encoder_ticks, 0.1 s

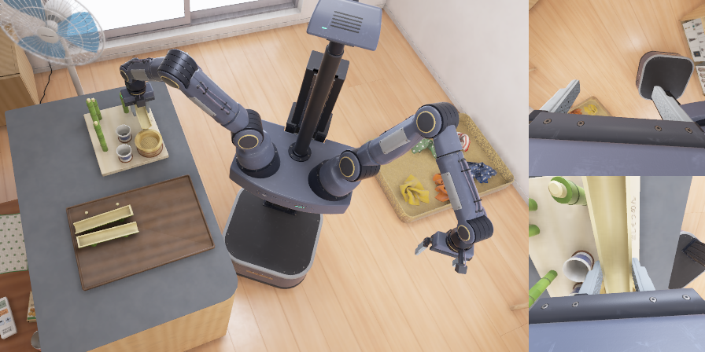R joints 66 22 -42 95 25 50 23, 4 -634 120, 0 0 -100, -64 77 0, 41. L joints 40 2 0 95 -16 71 -36, 306 497 275, 0 0 -100, 0 -100 0, 110. Torso joints 536. Camera 938 -37 1509, -51 -4 -86, -27 95 12
2804,2297,1574,3131,2335,2622,2311,41,2506,2069,2051,3130,1864,2852,1636,110,536

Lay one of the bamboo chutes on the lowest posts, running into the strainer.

2808,2303,1577,3135,2342,2613,2307,31,2506,2069,2051,3130,1864,2852,1636,110,536
